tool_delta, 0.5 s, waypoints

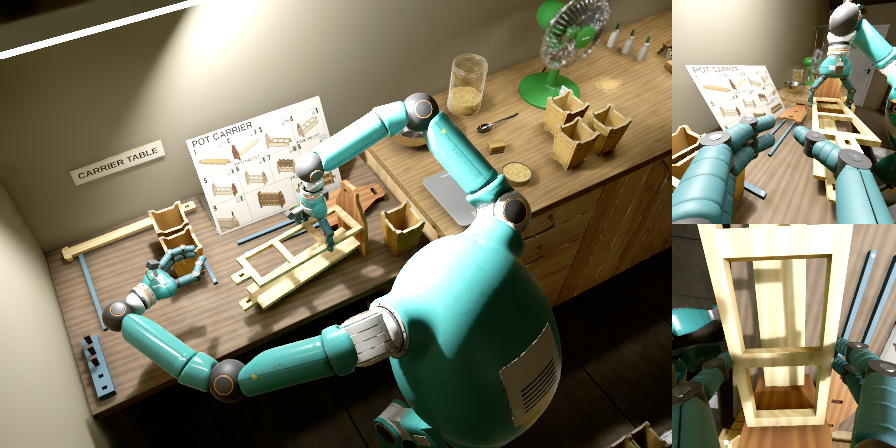R -83 1283 1094, 1 100 -2, -62 2 78, 105, tips 0 -63 145, 12 59 147, -12 59 147. L -379 1232 977, 62 8 78, 78 1 -62, 19, tips 0 19 145, 12 -18 147, -12 -17 147. Base. Camera 1443, -2 75 66, 100 2 0

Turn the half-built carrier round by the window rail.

R499499511500500500486t500539499i500473500m500469500 L500501500500499499501t500499500i500500500m500500500 B500500500
